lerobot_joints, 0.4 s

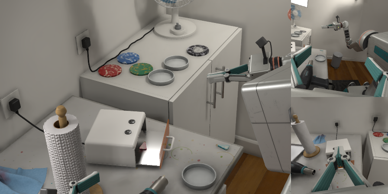R joints 18 54 46 136 -128 84 -22, 566 -458 303, 92 27 -28, 30 -95 10, 0. L joints 67 27 -11 106 -88 102 -65, 525 113 340, -23 -97 -7, -97 23 4, 144. Torso joints 144. Camera 82 692 1043, 45 -71 -54, -86 -51 -5
{"right_j1.pos": 17.9, "right_j2.pos": 53.7, "right_j3.pos": 46.3, "right_j4.pos": 135.9, "right_j5.pos": -128.4, "right_j6.pos": 84.0, "right_j7.pos": -22.5, "right_grip.pos": 0, "left_j1.pos": 67.3, "left_j2.pos": 27.4, "left_j3.pos": -10.8, "left_j4.pos": 105.9, "left_j5.pos": -88.3, "left_j6.pos": 101.6, "left_j7.pos": -64.9, "left_grip.pos": 100, "t1.pos": 144.1}

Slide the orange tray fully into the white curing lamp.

{"right_j1.pos": 14.4, "right_j2.pos": 50.7, "right_j3.pos": 31.5, "right_j4.pos": 135.6, "right_j5.pos": -141.6, "right_j6.pos": 80.3, "right_j7.pos": -16.9, "right_grip.pos": 0, "left_j1.pos": 67.3, "left_j2.pos": 27.3, "left_j3.pos": -10.7, "left_j4.pos": 105.9, "left_j5.pos": -88.2, "left_j6.pos": 101.6, "left_j7.pos": -64.9, "left_grip.pos": 100, "t1.pos": 144.1}
